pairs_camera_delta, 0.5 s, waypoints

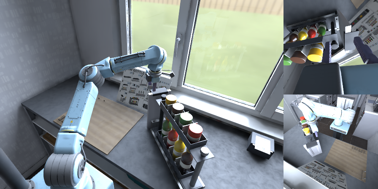R 66 -32 917, -2 80 59, -32 -57 76, 54. Base. Camera 886, 1 -81 -58

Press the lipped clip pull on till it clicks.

position x=-24 y=+13 z=-25 rotation rx=-0.5 ry=-0.1 rz=+0.0 | base forward=+0 left=-1 turn_left=+0.0
